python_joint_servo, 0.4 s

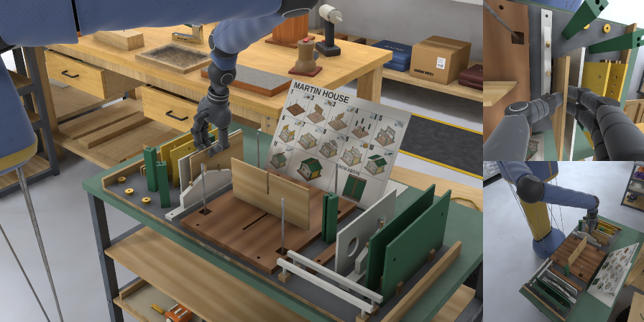R joints 91 27 -121 101 -46 1 67, 716 -24 152, -3 26 -97, -8 96 26, 0, tips 0 -11 176, 15 11 178, -15 11 177. Torso joints 881. Base. Camera -246 -1243 968, 58 65 -49, 73 -68 -3
arm.servo_j([1.588, 0.464, -2.107, 1.757, -0.808, 0.021, 1.173])
arm.gripper.move(0.000)
arm.move_thumb(0.000, -0.011, 0.176)
arm.move_index(0.015, 0.011, 0.178)
arm.move_middle(-0.015, 0.011, 0.177)
torso.move(0.881)
base.move(0.000, 0.000, 0.000)

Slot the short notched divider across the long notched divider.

arm.servo_j([1.651, 0.343, -2.132, 1.750, -0.969, -0.002, 1.291])
arm.move_thumb(0.000, 0.017, 0.158)
arm.move_index(0.015, -0.013, 0.166)
arm.move_middle(-0.015, -0.013, 0.165)
torso.move(0.882)
base.move(0.000, 0.000, -0.001)
